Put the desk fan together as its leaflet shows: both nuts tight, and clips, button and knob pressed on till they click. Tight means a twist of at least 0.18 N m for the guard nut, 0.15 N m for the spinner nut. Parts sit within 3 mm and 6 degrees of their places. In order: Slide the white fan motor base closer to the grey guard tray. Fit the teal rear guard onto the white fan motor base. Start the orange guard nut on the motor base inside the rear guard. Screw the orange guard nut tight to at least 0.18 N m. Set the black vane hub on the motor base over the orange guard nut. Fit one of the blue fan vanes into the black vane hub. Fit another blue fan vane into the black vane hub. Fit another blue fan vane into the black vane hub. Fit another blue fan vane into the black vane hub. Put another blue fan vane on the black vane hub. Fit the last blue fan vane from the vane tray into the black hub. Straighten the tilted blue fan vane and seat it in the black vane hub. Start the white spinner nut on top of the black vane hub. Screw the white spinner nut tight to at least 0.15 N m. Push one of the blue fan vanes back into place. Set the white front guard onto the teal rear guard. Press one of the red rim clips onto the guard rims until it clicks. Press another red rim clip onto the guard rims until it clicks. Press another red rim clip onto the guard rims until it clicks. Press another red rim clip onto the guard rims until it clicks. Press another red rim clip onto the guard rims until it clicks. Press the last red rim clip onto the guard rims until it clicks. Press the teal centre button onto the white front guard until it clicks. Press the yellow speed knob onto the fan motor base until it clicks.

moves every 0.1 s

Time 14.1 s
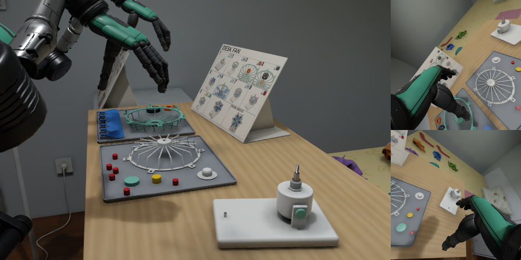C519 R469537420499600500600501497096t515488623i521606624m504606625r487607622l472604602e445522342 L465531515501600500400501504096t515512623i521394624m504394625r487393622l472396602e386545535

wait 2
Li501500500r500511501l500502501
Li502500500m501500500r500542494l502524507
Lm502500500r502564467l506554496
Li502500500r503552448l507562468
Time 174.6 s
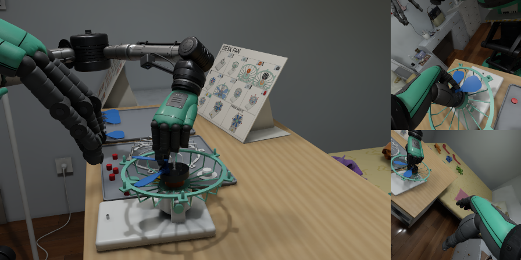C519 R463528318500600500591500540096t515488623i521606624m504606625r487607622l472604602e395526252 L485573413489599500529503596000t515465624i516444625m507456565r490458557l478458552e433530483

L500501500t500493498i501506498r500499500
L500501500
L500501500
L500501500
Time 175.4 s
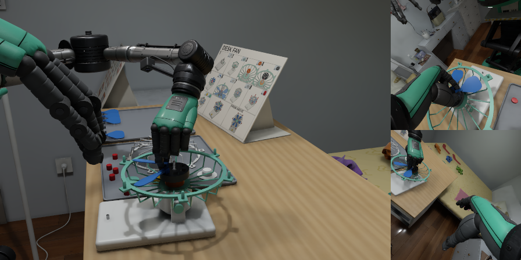C519 R463528318500600500591500540096t515488623i521606624m504606625r487607622l472604602e395526252 L484574413489599500529503596000t515465624i516444625m507456565r490458557l478458552e433531483

L500502500
L500502500
L500502500
L500500500
hold
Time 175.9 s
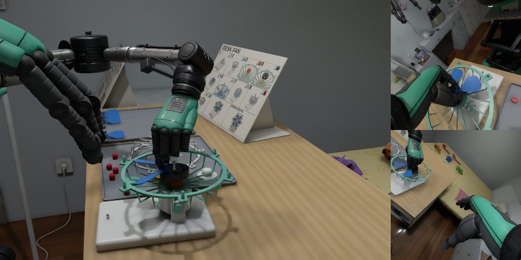C519 R463528318500600500591500540096t515488623i521606624m504606625r487607622l472604602e395526252 L485575413489599500529503596000t515465624i516444625m507456565r490458557l478458552e433531483

hold
hold
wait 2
Lt501494499i501505499
Lt500498500i500502500
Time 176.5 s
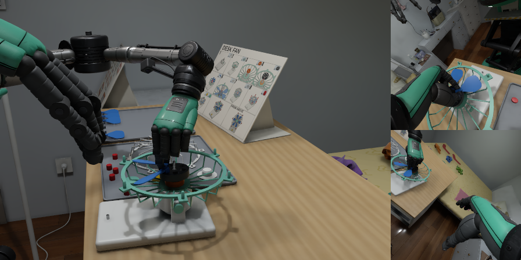C519 R463528318500600500591500540096t515488623i521606624m504606625r487607622l472604602e395526252 L485575413489599500529503596000t515465624i516444626m507456565r490458557l478458552e433531483

Lt500501500i500499500
Lt500502500
Lt500502499i500498499
Lt500502500
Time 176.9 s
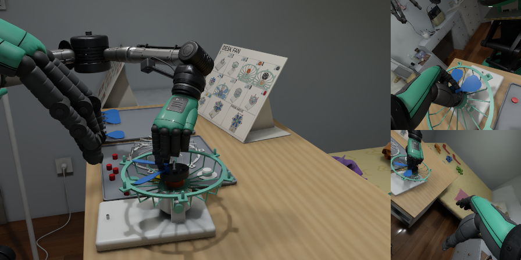C519 R463528318500600500591500540096t515488623i521606624m504606625r487607622l472604602e395526252 L485575413489599500529503596002t515466624i516442625m507456565r490458557l478458552e433531483

hold
Lt500502500
L500498500
L500490500500498500500
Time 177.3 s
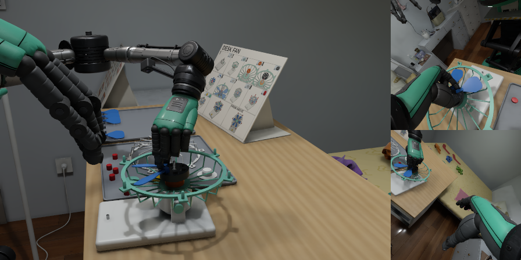C519 R463528318500600500591500540096t515488623i521606624m504606625r487607622l472604602e395526252 L485575413489599500529503596004t515468624i516441625m507456565r490458557l478458552e433531483

L499480501500495500500t500502500i500498500
L493476513500484499500t500500501i499497500m500501503r500502503l500501502
L486479528500471499500m500502504r500502504l501503503
L477489545500462499500m500500507r500501503l500501503
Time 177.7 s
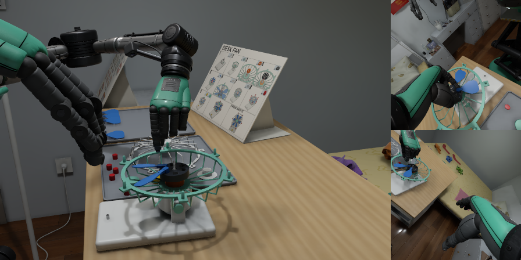C519 R463528317500600501591500540096t515488623i521606624m504606625r487607622l472604602e396526252 L481566421491600497500503600005t515468624i515439625m507457568r490459560l478460555e425529491

L472500555500459499500m500500505r500500502
L470507560500459499500m500499504r500500502l500500502
L470509560501459500500
L470508561501459500500m499500502r500500502
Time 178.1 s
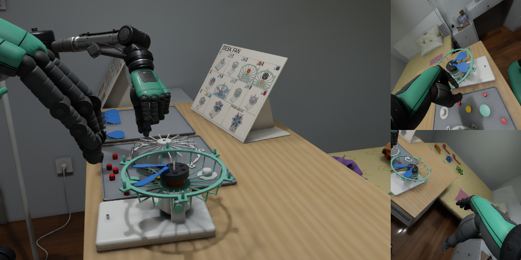C519 R463528318500600500591500540096t515488623i521606624m504606625r487607622l472604602e395526252 L469569445495600493443503582006t515468625i515438625m507457573r490459563l478461557e391530506

L469508561501458500500r500500502l501500502e416506500
L469508561501458500500r500500502
L470508560501459500500r500500502
L470509561502459501500r500500502l500500501
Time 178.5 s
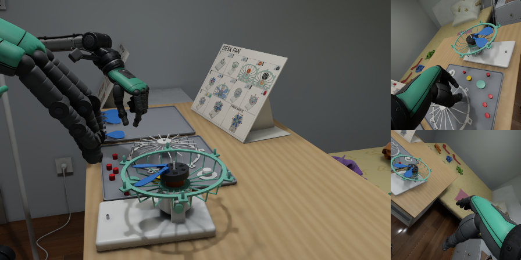C519 R462528318500600500591500540096t515488623i521606624m504606625r487607622l472604602e395526252 L459572468500600491410504543006t515468625i515438625m506457574r490459565l479461558e357532504

L470508560502459501500e444499475
L470508560502459501500e455498475
L470509560501459501500e463496476
L471508561502458501500e472492480
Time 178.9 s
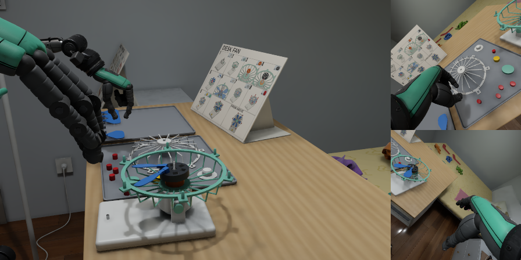C519 R463528318500600500591500540096t515488623i521606624m504606625r487607622l472604602e395526252 L445576496504600494403502478006t515468625i515438625m506457574r490459566l478461559e337531494

L471509561502458501500e481493484
L471508562501458502500e488494490
L470509562501458502500e496496496
L471508562501459502500e501497501
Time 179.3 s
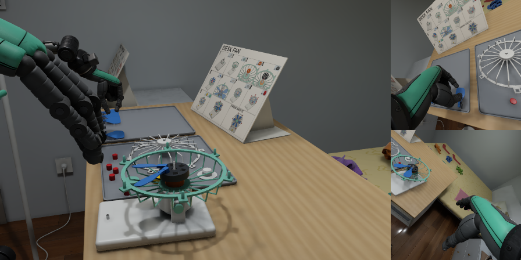C519 R463528318500600500591500540096t515488623i521606624m504606625r487607622l472604602e395526252 L434579521505600497432501427006t515468625i515438625m506457574r490459566l478461559e331529489

L471509561501459502500e507498506
L471509561501458502500e513499511
L471508562501458502500e518499515
L472509561500459502500e523500518
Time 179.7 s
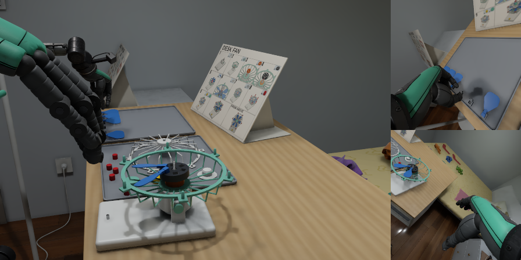C519 R463528318500600500591500540096t515488623i521606624m504606625r487607622l472604602e395526252 L421583547504600499485500401006t515468625i515438625m506457574r490459566l478461559e335528492

L473509558500460503500e527501519
L479507546500468502500
L485505532500477502500
L492502517500488502500
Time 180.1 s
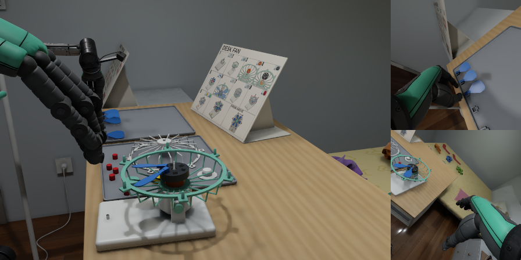C519 R463528318500600500591500540096t515488623i521606624m504606625r487607622l472604602e396526252 L413586565502600499526499403006t515468625i515438625m506457574r490459566l478461559e344529498

hold
L500500501501499500500
L501500500
hold
hold
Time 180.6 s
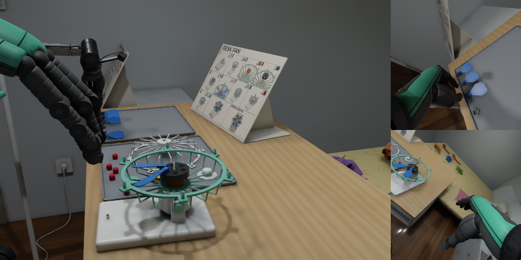C519 R463528318500600500591500540096t515488623i521606624m504606625r487607622l472604602e396526252 L413586565502600500528499404006t515468625i515438625m506457574r490459566l478461559e345529499

hold
L500509499
L501519499
L501525499499501501500
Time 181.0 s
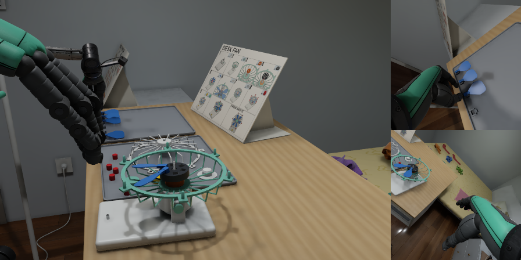C519 R463528318500600500591500540096t515488623i521606624m504606625r487607622l472604602e395526252 L413591565502600500527499404006t515468625i515438625m506457574r490459566l478461559e346529499

L500526500
L500522500
L500517500
L500513499e500505500
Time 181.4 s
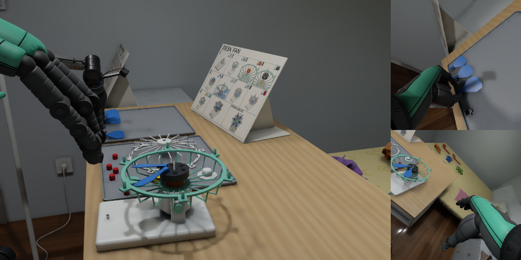C519 R463528318500600500591500540096t515488623i521606624m504606625r487607622l472604602e396526252 L413600565501600499527499404006t515468625i515438625m506457574r490459566l478461559e348529500

L499512500
L500507500
hold
hold
Lt500496500i500502500
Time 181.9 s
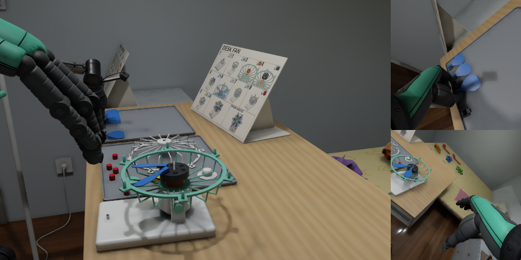C519 R463528318500600500591500540096t515488623i521606624m504606625r487607622l472604602e396526252 L413602565501600499527499404005t515468625i515438625m506457574r490459566l478461559e348531500

Lt500494500i500504500
hold
Lt500494500i500504500
Lt500497499i500501500
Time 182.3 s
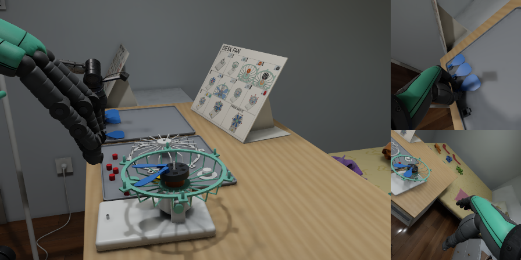C519 R463528318500600500591500540096t515488623i521606624m504606625r487607622l472604602e396526252 L413602565501600499527499404000t515464625i516441626m506457574r490459566l478461559e348531500

Lt501493497i501505498m500500498r500500498l501500499
Lt501492497i501507497m501500497r500500497l501500497
Lt501492497i501508497
Lt501492498i501507498m500500497r500500497
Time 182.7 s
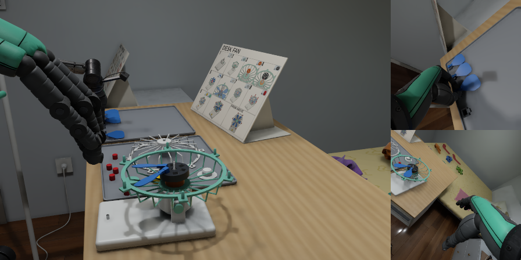C519 R463528318500600500591500540096t515488623i521606624m504606625r487607622l472604602e396526252 L413602565501600499527499404000t515463624i516442625m507457571r490460563l479461557e348531500

Lm500500497r500500497l500500498
Lm500500497l500500498
Lm500500497r500500497l500500498
L500498500
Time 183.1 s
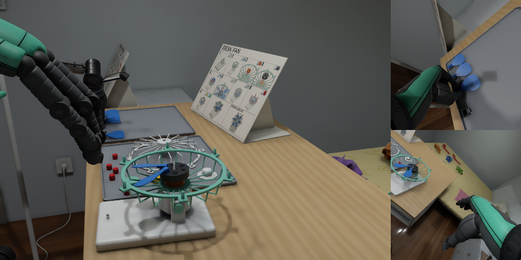C519 R463528318500600500591500540096t515488623i521606624m504606625r487607622l472604602e396526252 L413602565501600499527499404000t515463624i516442625m507457568r490460560l479460554e348531500

L500495500m500500497r500499498l500499498
L502488495500501500500
L506482487500503500500
L514482471500508500500m500499498r500499499l500499499
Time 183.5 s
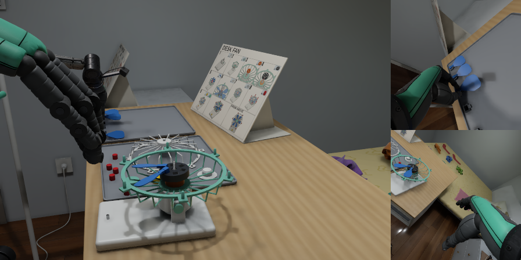C519 R463528318500600500591500540096t515488623i521606624m504606625r487607622l472604602e396526252 L415597561501600499524499403000t515463624i516442625m507456566r490459559l478459553e347530500

L522484456501513499500
L527485447501515499500e489498494
L528486444500516500500e494500497
L529486443499516500500e500500500
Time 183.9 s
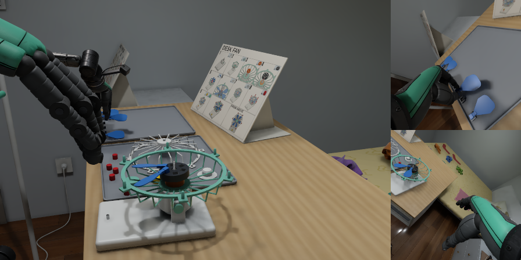C519 R463528317500600500591500540096t515488623i521606624m504606625r487607622l472604602e395526252 L426591539502600500502500400000t515463624i516442625m507455564r490458558l478459552e343529497

L529486443499516499500e502499501
L529486443500516499500e505500503
L529486443500516499500e511502506
L529486443500516500500e516502510
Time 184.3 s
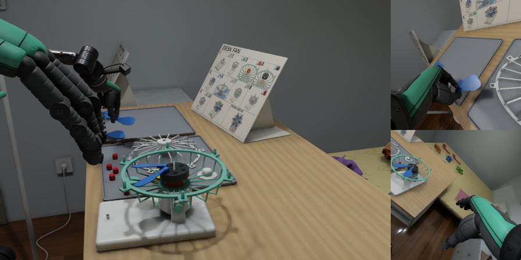C519 R463528318500600500591500540096t515488623i521606624m504606625r487607622l472604602e396526252 L437585515503600500480501402000t515463624i516442625m507455564r490458558l478459552e345529499

L528485443499516500500e522502511
L528486444499516499500e526502512
L528487444499516499500e533504512
L529485444500516499500e539503513
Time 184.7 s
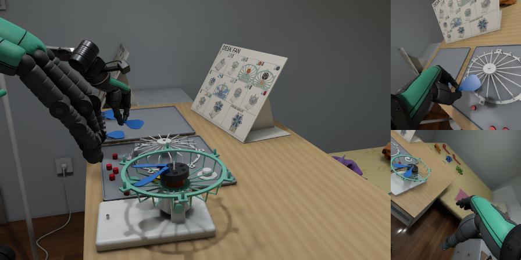C519 R463528318500600500591500540096t515488623i521606624m504606625r487607622l472604602e395526252 L449579492504600500458501409000t515463624i516442625m507455564r490458558l478459552e356529503

L530486444500516500500
L531485445499516500500
L529485444499516500500
L526486443499516499500
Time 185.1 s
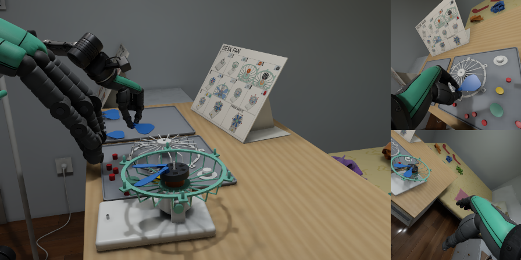C519 R463528318500600500591500540096t515488623i521606624m504606625r487607622l472604602e396526252 L460573468504600499438501421000t515463624i516442625m507455564r490458558l478459552e378530507

L526486443500516498500
L527486444500516499500
L528486445499516499500e558497486
L529485445499516499500e555494482
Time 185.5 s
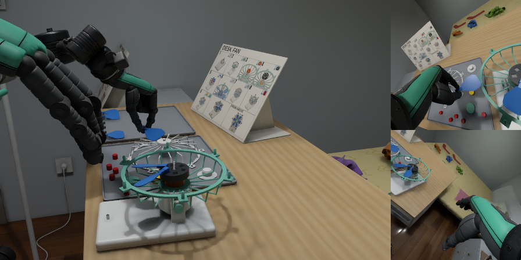C519 R463528318500600500591500540096t515488623i521606624m504606625r487607622l472604602e396526252 L471567444505600498422502437000t515463624i516442625m507455564r490458558l478459552e403530503

L528485444499516499500e553493477
L528485443499516499500e550493473
L528486444499516499500e546493470
L528487445499516499500e541495469
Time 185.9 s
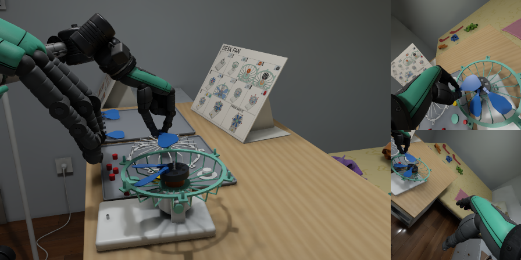C519 R463528318500600500591500540096t515488623i521606624m504606625r487607622l472604602e395526252 L483561421504600496410502457000t515463624i516442625m507455564r490458558l478459552e424527491

L527492447499516499500e535498470
L520510461499516498500e519505483
L511531479499515498500e504513497
L504535493499511499500e496515505
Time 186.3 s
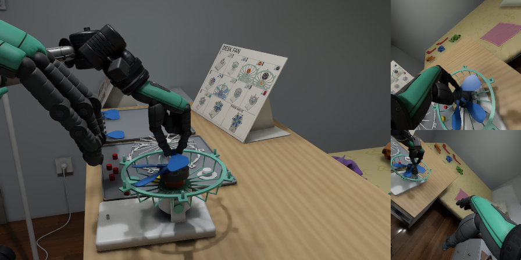C519 R463528317500600500591500540096t515488623i521606624m504606625r487607622l472604602e396526252 L490567406504600495403503477000t515463624i516442625m507455564r490458558l478459552e434529483

L501526500e495511506
L500514501499502499500
hold
hold
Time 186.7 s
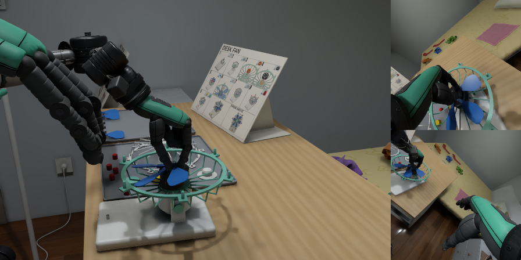C519 R463528317500600500591500540096t515488623i521606624m504606625r487607622l472604602e395526252 L490572406505600494402504481000t515463624i516442625m507455564r490458558l478459552e433532484

hold
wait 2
L500500501499499500500
L501501501497499500500
L501502500497499500500
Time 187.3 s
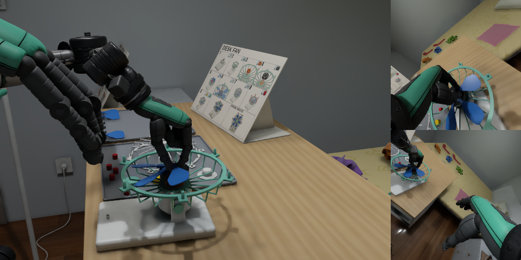C519 R463528317500600500591500540096t515488623i521606624m504606625r487607622l472604602e396526252 L490573406505600492402503480000t515463624i516442625m507455564r490458558l478459552e432532485

L501502500
L500502500
hold
L500501500
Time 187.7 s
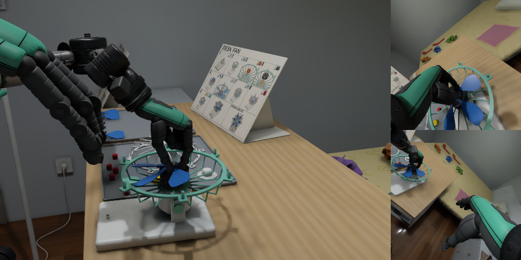C519 R463528318500600500591500540096t515488623i521606624m504606625r487607622l472604602e396526252 L490574406505599491402503479000t515462624i516442625m507455564r490458558l478459552e432532485

L500501500
L500502500
L499503500
L499503500
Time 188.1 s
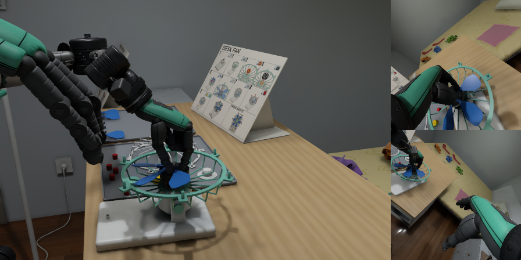C519 R463528318500600500591500540096t515488623i521606624m504606625r487607622l472604602e396526252 L490574406505599491402503479000t515462624i516442625m507455564r490458558l478459552e432533485

L500503500
L500502500
L500502500
L500503501
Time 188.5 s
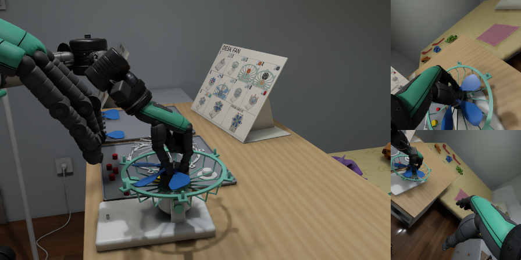C519 R463528318500600500591500540096t515488623i521606624m504606625r487607622l472604602e395526252 L490575406505599491402503479000t515462624i516442625m507455564r490458558l478459552e432533485

L500500500
hold
hold
hold
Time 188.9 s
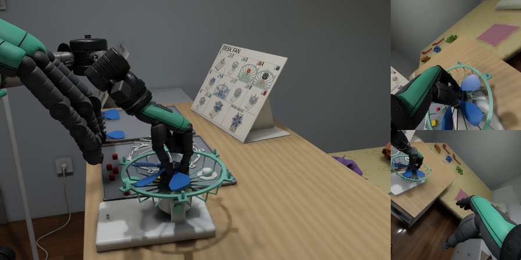C519 R463528318500600500591500540096t515488623i521606624m504606625r487607622l472604602e395526252 L490575406505599491402503479000t515462624i516442625m507455564r490458558l478459552e432533485

hold
hold
L500500501t500494498i501506498
Lt500498499i500502499
Lt500501500i500499500
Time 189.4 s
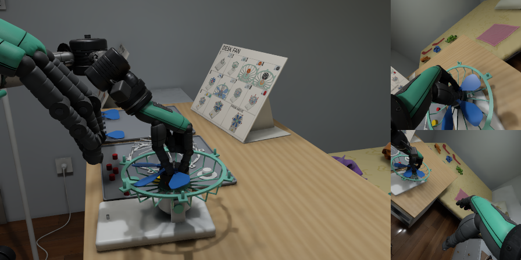C519 R463528317500600500591500540096t515488623i521606624m504606625r487607622l472604602e395526252 L490575406505599491402503479000t515463624i516441625m507455564r490458558l478459552e432533485

Lt500501500i500499500
Lt500502500i500498500
Lt500502500
Lt500502500i500498500
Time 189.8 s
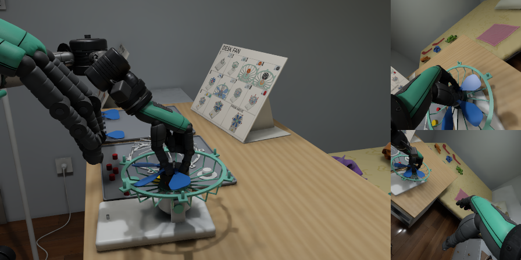C519 R463528318500600500591500540096t515488623i521606624m504606625r487607622l472604602e396526252 L490575406505599491402503479002t515464624i516439625m507455564r490458558l478459552e432533485

Lt500502500i500499500
L500499500t500502500i500501500
L499490500t500502500
L499480501500499500500t500503501i499500500
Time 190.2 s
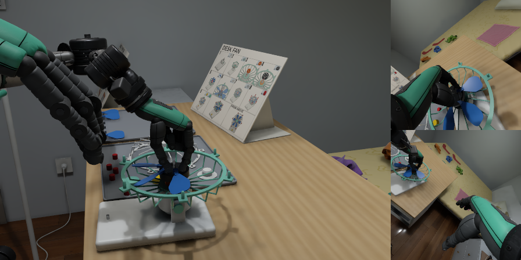C519 R463528318500600500591500540096t515488623i521606624m504606625r487607622l472604602e396526252 L490573406505599491402503479004t515466624i516440625m507455564r490458558l478459552e432533485

L494476512500494500500t500503500m500500502r500500501l500501501
L487478526500489500500i500499500m500501505r500501504l501502503
L480488541500486500500i500499500m500501504
L475500552501486501500r500500504l501501505
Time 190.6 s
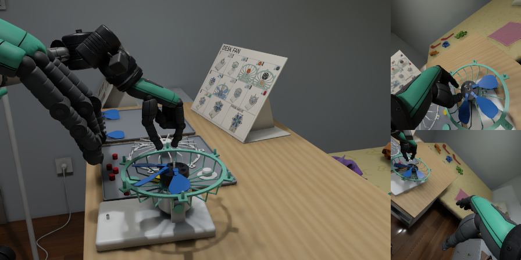C519 R463528317500600500591500540096t515488623i521606624m504606625r487607622l472604602e395526252 L485566419507599492407503464006t515469624i516438625m507457568r490459561l479461555e426530490

L472506558501485501500m500500502r500499503l500500504e452500532
L471507560501485501500r500500502e446498529
L471507559501485501500m500500502r500500502l500500502
L471508559501485502500m500500502
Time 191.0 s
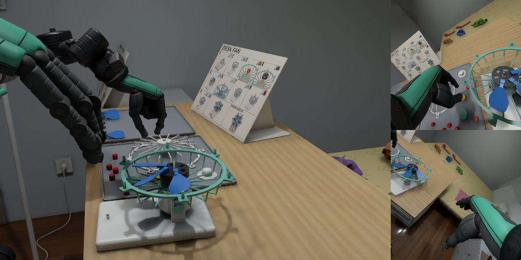C519 R463528318500600500591500540096t515488623i521606624m504606625r487607622l472604602e395526252 L475568440508599493415503447006t515469624i516438625m507457570r490459564l479461558e405530502

L472508559501485502500m499500502r500501502
L472507559501485502500m499500502
L472507559500485501500m500500502
L472507558500485501500m500500502e439499498
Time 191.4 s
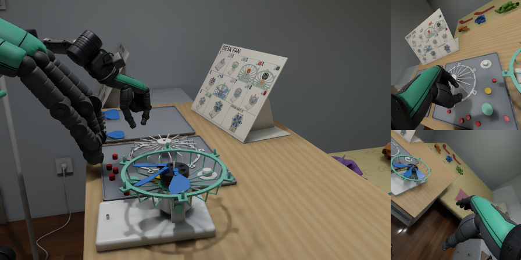C519 R463528318500600500591500540096t515488623i521606624m504606625r487607622l472604602e395526252 L462572468507600495430501428006t515469624i516438625m506457572r490460566l479461559e379530507

L472507558501485501500m500500502e444501493
L472507558501486501500
L472507559501486501500
L472506559500485501500
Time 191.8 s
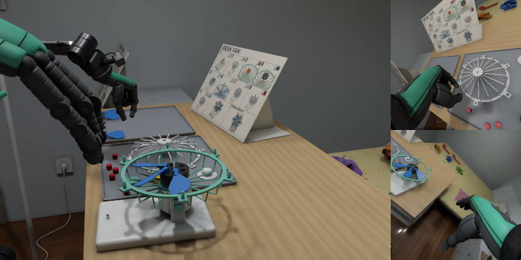C519 R463528318500600500591500540096t515488623i521606624m504606625r487607622l472604602e396526252 L451575493507600497446501416006t515469624i516438625m506457574r490460566l479461559e356529503

L472506558500485501500e468500486
L472507558500485502500e474501488
L473507558501485501500e479499489
L473508558501485501500e483498490
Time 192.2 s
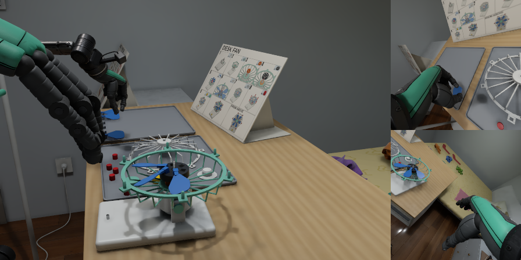C519 R462528318500600500592500540096t515488623i521606624m504606625r487607622l472604602e395526252 L440578518506600498466500406006t515469624i516438625m506457574r490460566l479461559e344529498

L473507559500485501500e489500493
L473507559500485501500e493500496
L472506558500485501500e497499498
L472507558501485501500e502500501
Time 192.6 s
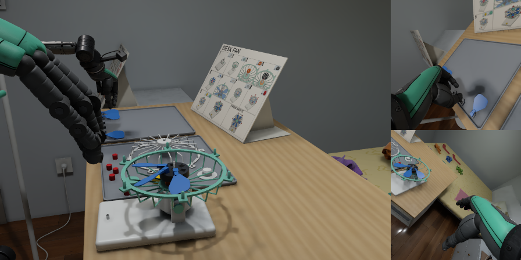C519 R462528318500600500591500540096t515488623i521606624m504606625r487607622l472604602e395526252 L428581542504600498487499401006t515469624i516438625m506457574r490460566l479461559e340528496

L473507558501485501500e505501503
L474507559501486501500e509501506
L473507559500486501500e513501508
L473506559500485501500e516502509
